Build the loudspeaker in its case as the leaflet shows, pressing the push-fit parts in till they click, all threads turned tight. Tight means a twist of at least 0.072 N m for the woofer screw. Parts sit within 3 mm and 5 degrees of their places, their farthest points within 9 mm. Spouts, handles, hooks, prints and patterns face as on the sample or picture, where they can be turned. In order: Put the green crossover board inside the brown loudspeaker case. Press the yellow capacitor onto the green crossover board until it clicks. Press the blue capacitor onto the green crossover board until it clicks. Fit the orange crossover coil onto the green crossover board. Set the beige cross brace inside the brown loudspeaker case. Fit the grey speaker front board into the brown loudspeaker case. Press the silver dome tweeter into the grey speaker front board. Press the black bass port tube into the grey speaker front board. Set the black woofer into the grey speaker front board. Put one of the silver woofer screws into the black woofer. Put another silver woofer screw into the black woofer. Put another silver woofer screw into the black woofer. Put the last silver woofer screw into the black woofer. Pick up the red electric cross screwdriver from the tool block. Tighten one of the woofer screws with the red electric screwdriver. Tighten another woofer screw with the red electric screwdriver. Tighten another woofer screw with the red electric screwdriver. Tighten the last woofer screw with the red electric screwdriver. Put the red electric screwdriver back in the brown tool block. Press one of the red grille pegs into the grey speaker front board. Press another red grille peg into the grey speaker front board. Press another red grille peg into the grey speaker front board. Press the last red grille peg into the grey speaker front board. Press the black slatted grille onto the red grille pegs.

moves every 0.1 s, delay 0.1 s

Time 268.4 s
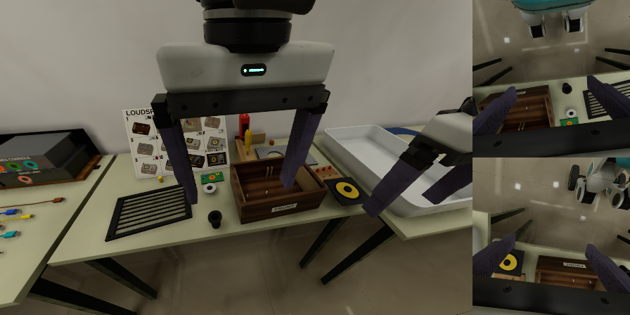C539 R578563292500600500402500480128e632508242 L502545286500600500402500480128e430490271

hold
B502500496
B508500486
B517500472
B525499458
R501501501 B531498446
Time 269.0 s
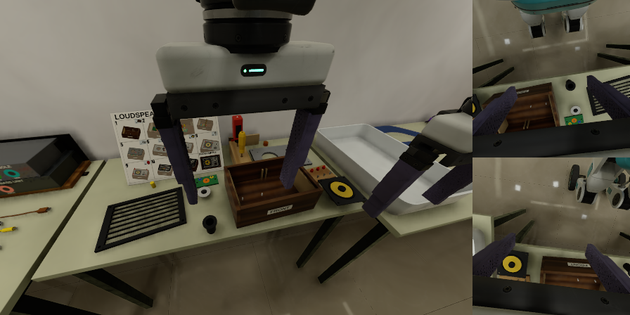C539 R578562292500600500402500480128e632508243 L502544286500600500402500480128e429490269

B536498437
R501500499 L502500500 B540498431
B542497428
B543497427
B542497428
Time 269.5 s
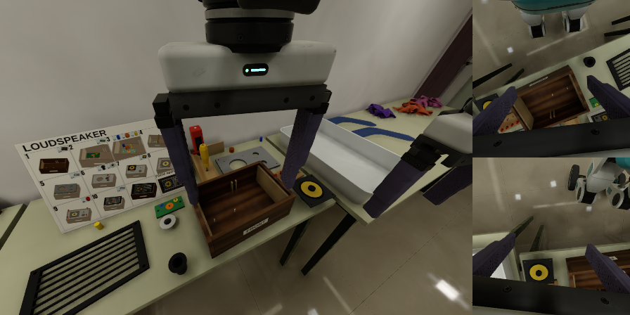C539 R578562292500600500402500480128e632509243 L503544286500600500402500480128e429490267

B538498433
B533498441
B528498452
R500500500 B521499464
L499500500 B513500477
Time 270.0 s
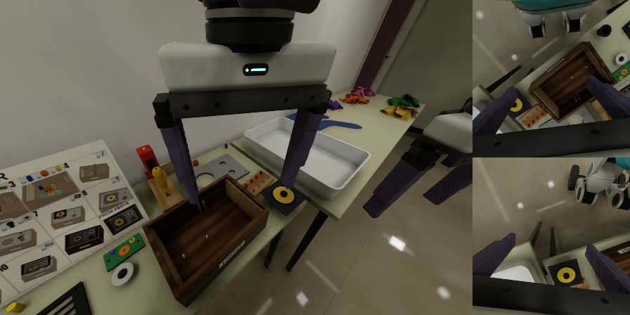C540 R578563292500600500402500480128e632509242 L503544286500600500402500480128e429490269

B505500490
R499499499
hold
hold
hold
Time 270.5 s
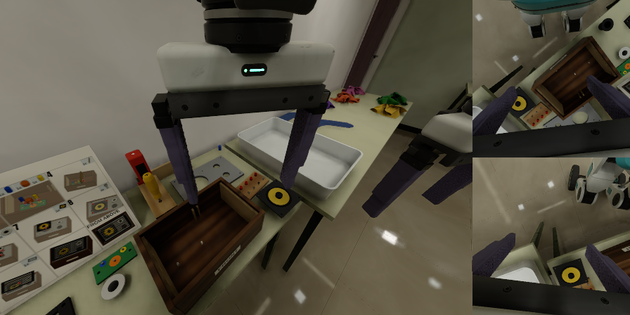C539 R578562292500600500402500480128e632508242 L502544286500600500402500480128e430490271

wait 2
L495503500500499500500
L489507500500498500486
L480512501500496500500
L472517501500495500500
L464523501500493500500
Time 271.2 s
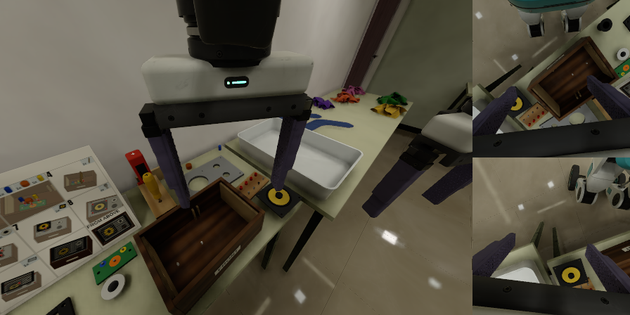C539 R578563292500600500402500480128e632508242 L498547287500600500403500477126e425491271

L457527502500492500500
L454528502500491500500e457515488
L453529501499491500500e458515484
L453529501499491501500
L453529502500491501500
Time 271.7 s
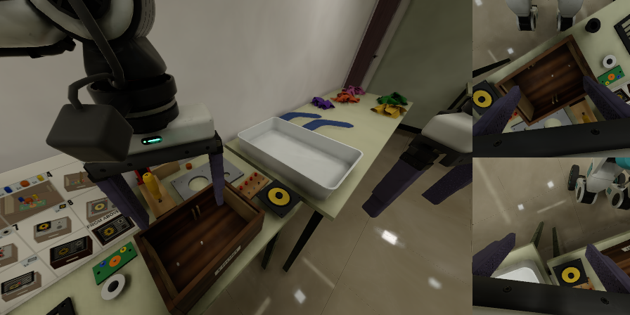C539 R578563292500600500402500480128e632508242 L475562287501600500407501463114e403500266

L453529502500491501500
L453529501500491500500
L454529501500491500500
L454529502500491501500e471520471
L453529502500492501500e476518470
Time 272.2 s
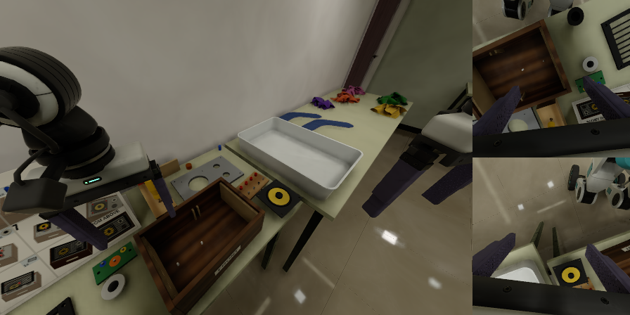C539 R578563292500600500402500480128e633508242 L449578288501600500415501447114e382513253

L453529502500491501500
L454529502500491501500
L455529502500492501500
L461531501500493501500
L468534501500494501500
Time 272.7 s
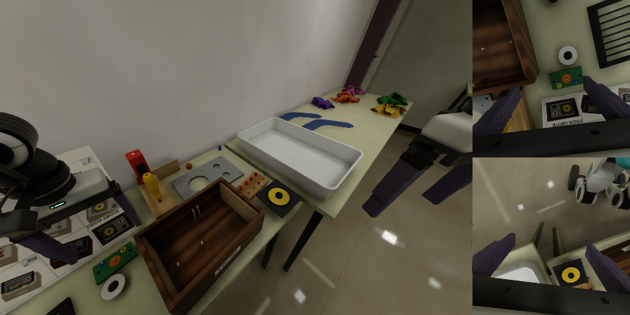C539 R578562292500600500402500480128e632508242 L424594289500600500425500434114e370524236

L477537501500495500500
L486538501501497500500
L493535500e501507502
L498529501
L500520501
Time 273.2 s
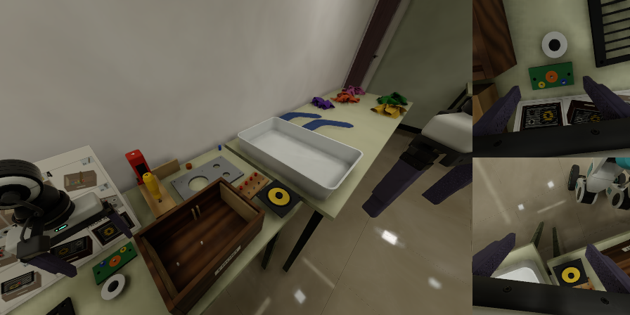C539 R578562292500600500402500480128e633508242 L413614289500600500430500429114e368532231

L500513499
L501506500
hold
hold
hold
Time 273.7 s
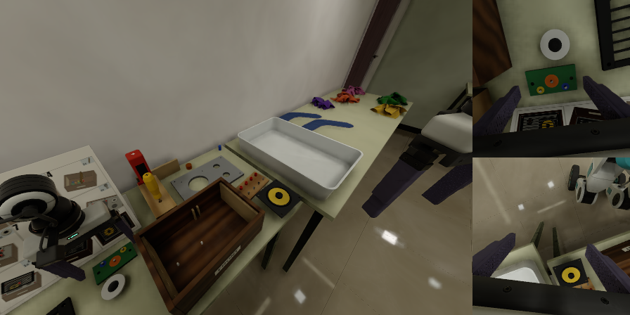C539 R578563292500600500402500480128e632508242 L413620289500600500430500429114e368533232

L500504499500499500500
L500510499
L500516499
L500518499
L500514499
L500509499
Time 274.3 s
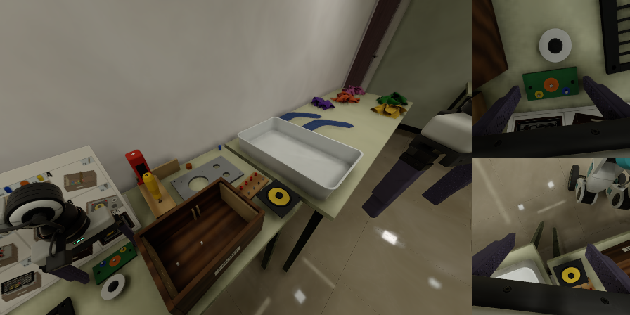C539 R578563292500600500402500480128e632508242 L413626289500600500430500428114e368535233

L500504500
hold
hold
L500500500500499500460
L500500500500499500460
L500500500500500500460
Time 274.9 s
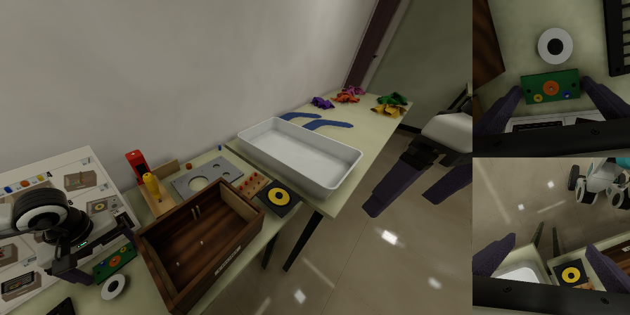C539 R578563292500600500402500480128e632508242 L413629289500600500431500428114e368536233

hold
L500500500500500500490
L500500500500500500490
L500500500500500500490
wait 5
L500494500
L500487500
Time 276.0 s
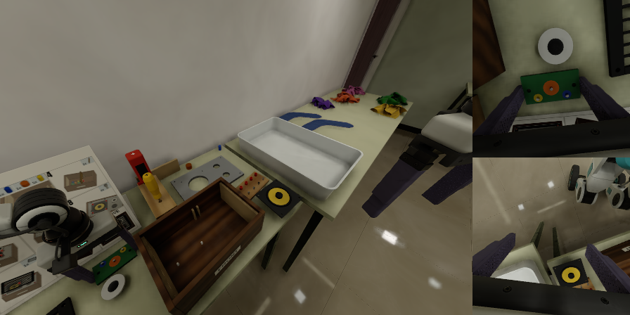C539 R578563292500600500402500480128e632508242 L413629289500600500431500428098e368536233

L500477501
L501468500
L503459500
L505454500
L513455501e505482508
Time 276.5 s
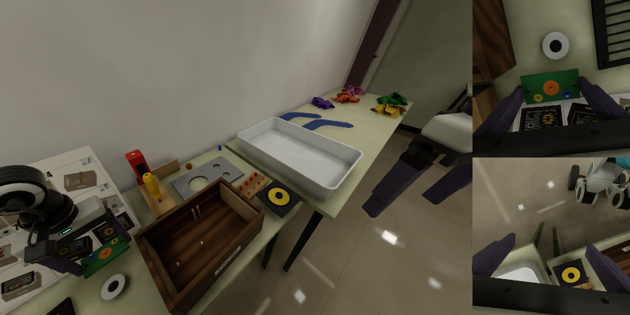C539 R578563292500600500402500480128e632508242 L414612289500600501431501428098e368532231

L522460502
L533466503
L541473503499500500500
L547480504
L550487505e523483538
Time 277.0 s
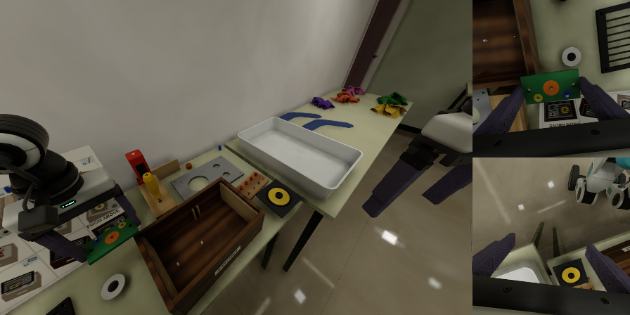C539 R578562292500600500402500480128e632508242 L430593290499600500431499428098e372523240

L551495505e527484538
L551502504
L548511504
L543518504
L535525503
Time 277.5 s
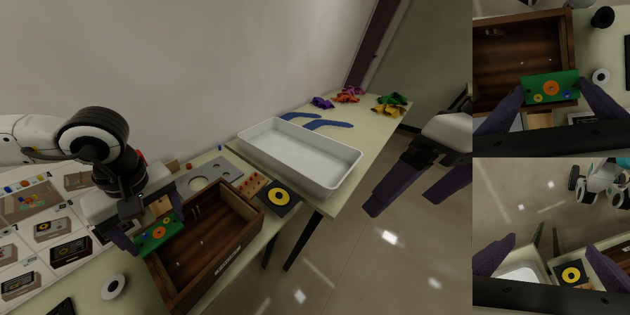C539 R578563292500600500402500480128e632508242 L457594293499600499431499428098e387517262

L525530502
L514536501
L506539501e506518509
L502536500e504515506
L500529500
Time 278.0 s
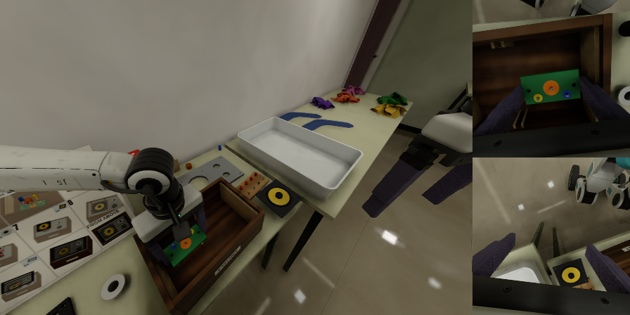C539 R578563292500600500402500480128e632508242 L467612293500600499431499428098e397525272

L500521500
L500513500
L500506500
hold
hold
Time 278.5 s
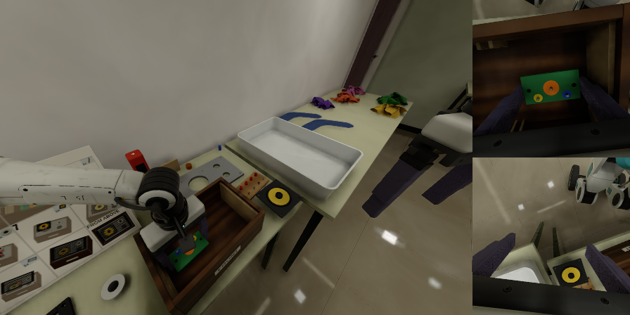C539 R578563292500600500402500480128e632508242 L467620293500600500431500428098e398530274

hold
L500501500
L500504500500501500500
L500507500
L500507500
L500507500
L500508500
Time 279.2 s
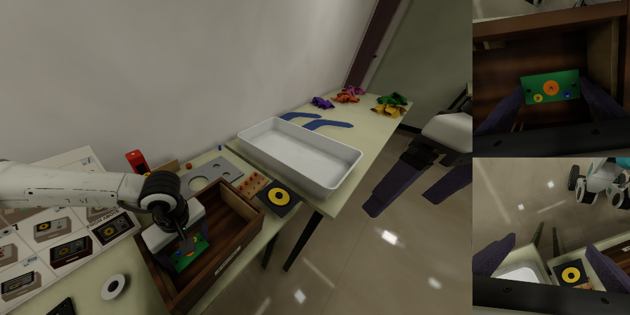C539 R578563292500600500402500480128e632508242 L467623293500600500430500429098e398531274

L500507500
L500505500
hold
hold
hold
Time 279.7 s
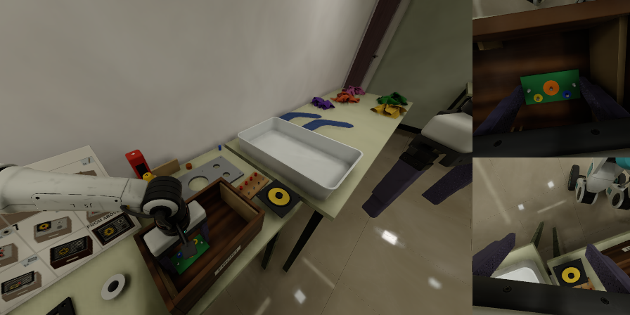C539 R578563292500600500402500480128e632508242 L467626293500600500430500429098e399533275

hold
L500500500500500500510
hold
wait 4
L499499500
L499497500
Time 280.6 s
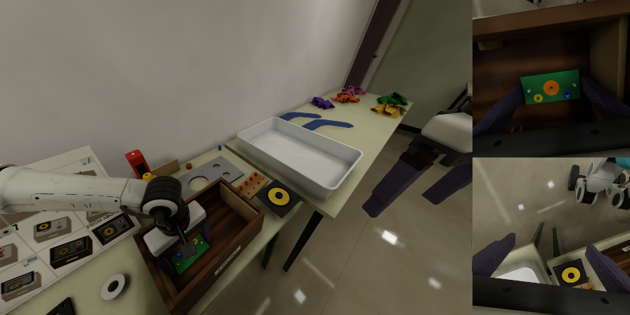C539 R578563292500600500402500480128e632508242 L467626293500600500430500429108e398533274

L500494500
L501488500
L502482502
L504475504
L504470505500500500460
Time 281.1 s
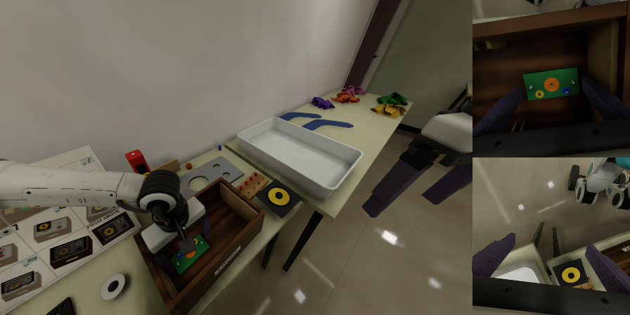C539 R578563292500600500402500480128e632508242 L467621294500600500430500429108e398530274

L501466504500500500460
L496465502499500500460
L486468497499500500460e487482486
L475472493500501500460e478484478
L465477487500501500463e470490470
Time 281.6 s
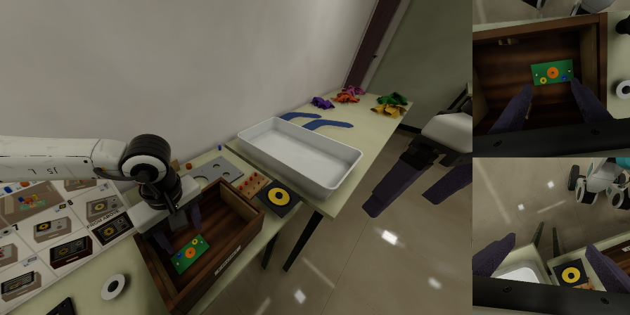C539 R578563292500600500402500480128e632508242 L465603295500600500430500429068e395521270

L457481483e466495463
L454484481
L453485481
L452485481
L452485481500501501500
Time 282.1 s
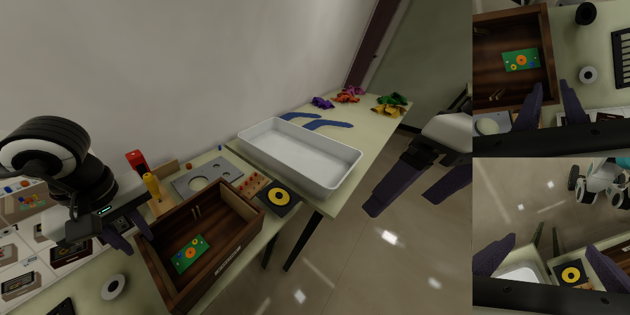C539 R578563292500600500402500480128e632508242 L443592286501600500429501429031e377519249

L452489481
L453495481
L453503481
L453510482
L454517482499501501500
